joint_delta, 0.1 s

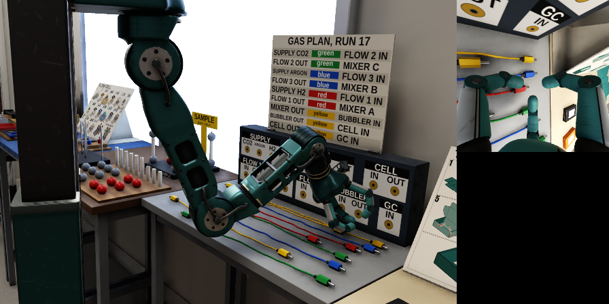R joints 3 16 116 19 -98 87, 564 -39 65, 55 -38 -74, -18 -92 34, 34, tips 0 -26 136, 22 13 136, -22 13 136. Torso joints 656. Base. Camera -50 -882 456, 31 93 -22, 95 -31 3

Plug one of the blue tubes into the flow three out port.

R503508487503500522501t500500500i500500500m500500500 B500500500
